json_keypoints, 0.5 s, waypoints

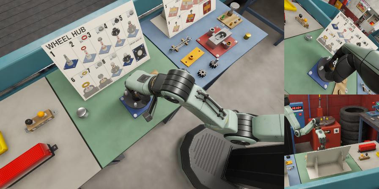R 679 117 142, -1 0 -100, 97 -23 -1, 25, tips 20 24 149, 21 84 150, 8 53 89, -14 48 80. Camera 556 318 709, 18 -35 -92, -87 -49 1
{"arm": {"points": [679.8, 117.2, 261.8, 656.6, 122.2, 142.0, 700.8, 111.7, 141.6], "thumb": [19.5, 23.9, 148.7], "index": [21.0, 84.2, 149.9], "middle": [8.3, 52.7, 89.4], "ring": [-13.5, 48.0, 79.6]}}

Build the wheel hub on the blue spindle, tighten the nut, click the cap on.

{"arm": {"points": [683.7, 95.8, 261.9, 658.8, 101.4, 142.1, 707.1, 89.5, 141.8], "thumb": [19.6, 23.7, 148.7], "index": [17.9, 90.6, 150.1], "middle": [8.2, 52.7, 89.0], "ring": [-13.6, 48.4, 79.3]}}
